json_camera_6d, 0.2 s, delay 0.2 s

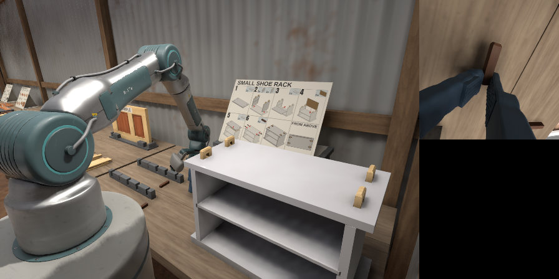R -73 218 1052, -11 99 11, -56 3 -83, 11. Base. Camera 1361, -5 -94 -33
{"arm": {"position": [-0.073, 0.218, 1.052], "rotation": [0.820, 0.155, -0.551, -0.560, 0.026, -0.828], "gripper": 0.011}, "base": [0.000, 0.000, 0.000]}

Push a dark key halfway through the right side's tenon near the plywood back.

{"arm": {"position": [-0.026, 0.127, 1.010], "rotation": [0.830, 0.183, -0.527, -0.526, -0.060, -0.848], "gripper": 0.000}, "base": [0.000, 0.000, 0.000]}
